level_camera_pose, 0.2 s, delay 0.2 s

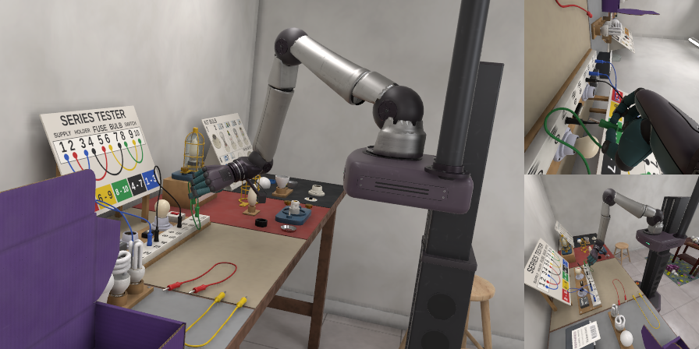R -169 389 1452, -84 54 8, -22 -20 -96, 1, tips 17 35 106, 18 57 108, 7 45 63, -10 42 56, -22 42 51. Base. Camera 506, 2 21 98, 100 -9 0
R458597613416554508478480404001t500500500i500500500m500500500r500500500l500500500 B500500500

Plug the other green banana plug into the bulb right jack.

R455601617408538500498497400000t500505498i500495497
